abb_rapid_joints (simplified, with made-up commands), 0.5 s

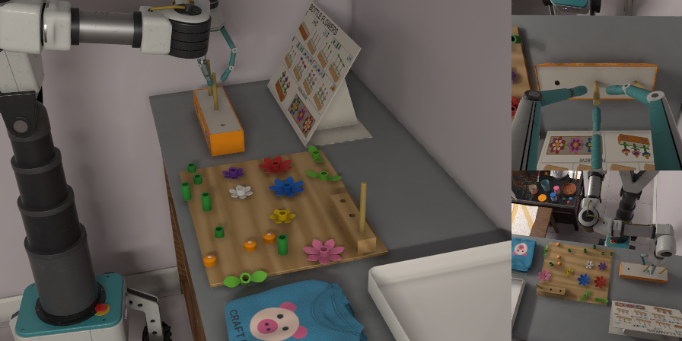R joints 80 0 -86 96 79 -94 29, 471 194 960, 0 1 -100, 41 91 1, 37, tips 0 -25 199, 21 12 199, -22 12 199. Torso joints 410. Base. Camera 401 -1555 1709, 8 85 -52, 99 -13 -5
MoveAbsJ [79.7,0.2,-86.2,96.4,79.2,-94.3,29.3], v10, fine, tool0;
g_MoveTo 37.0;
Set_thumb [0.0,-25.3,199.4];
Set_index [21.1,12.2,199.2];
Set_middle [-21.7,12.3,199.1];
Set_torso [409.8];
Set_base [0.0,0.0,0.0];

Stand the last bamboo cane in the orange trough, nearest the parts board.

MoveAbsJ [83.7,10.9,-82.2,102.1,84.1,-97.5,21.2], v200, fine, tool0;
g_MoveTo 37.2;
Set_thumb [0.0,-25.4,199.3];
Set_index [21.3,12.3,199.1];
Set_middle [-21.4,12.1,199.2];
Set_base [0.0,-0.2,0.0];
